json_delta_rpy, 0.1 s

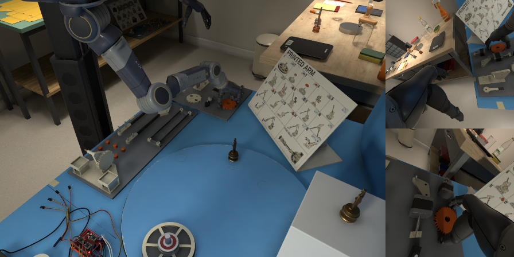R 502 105 22, 1 0 -100, 79 61 1, 82, tips 15 -2 124, 24 96 125, 6 95 125, -10 40 66, -21 39 60. L 316 393 252, 0 0 -100, -100 0 0, 96, tips 15 12 123, 21 -106 124, 4 -106 125, -13 -107 122, -28 -104 102. Base. Camera 500 -1022 816, -11 75 -65, 99 14 -1

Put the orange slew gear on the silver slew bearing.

{"right": {"grip": 0.77, "thumb": {"thumb_x": 0.0, "thumb_y": 3.0, "thumb_z": 0.0}, "index": {"index_x": 0.0, "index_y": -2.6, "index_z": 0.0}, "middle": {"middle_x": 0.0, "middle_y": -3.0, "middle_z": 0.0}}}
